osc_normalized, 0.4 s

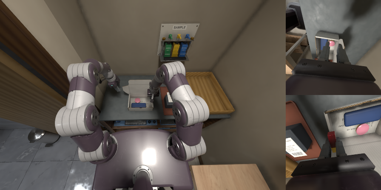R 472 -98 972, 14 -1 -99, 3 100 -1, 19. L 504 190 1074, 2 -20 -98, 100 -2 2, 26. Base. Camera 14 0 1710, 55 -1 -83, -2 -100 0

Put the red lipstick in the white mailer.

[0.090, 0.180, -0.061, -0.006, -0.004, 0.013, 0.72, 0.001, 0.002, -0.001, 0.000, 0.000, 0.000, 0.44, 0.000, 0.000, 0.000]
